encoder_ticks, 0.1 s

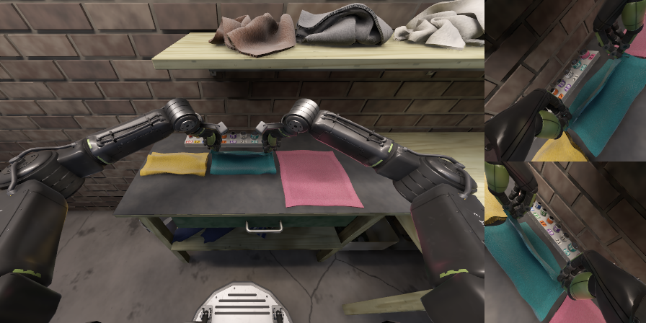R joints 77 35 -71 97 58 -74 41, 563 -100 875, -1 1 -100, 94 33 -1, 0, tips 15 50 121, 24 52 125, 5 56 126, -13 48 122, -27 50 109. L joints 81 36 -76 97 60 -71 40, 567 103 876, 0 1 -100, -94 35 0, 0, tips 14 -51 120, 21 -55 125, 4 -56 125, -13 -51 121, -28 -53 109. Torso joints 307. Base. Head 0 45. Camera 104 0 1278, 70 0 -71, 0 -100 0
2928,2449,1237,3152,2709,1209,2512,0,15,50,121,24,52,125,5,56,126,-13,48,122,-27,50,109,2968,2459,1185,3147,2728,1245,2507,0,14,-51,120,21,-55,125,4,-56,125,-13,-51,121,-28,-53,109,307,0,0,2048,2047,2561

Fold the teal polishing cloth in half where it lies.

2918,2433,1234,3108,2700,1234,2490,0,18,67,111,20,39,119,5,46,121,-13,49,122,-27,50,109,2956,2443,1181,3106,2720,1269,2486,0,18,-66,112,20,-42,119,5,-49,122,-13,-51,121,-28,-53,109,307,0,0,2048,2046,2560
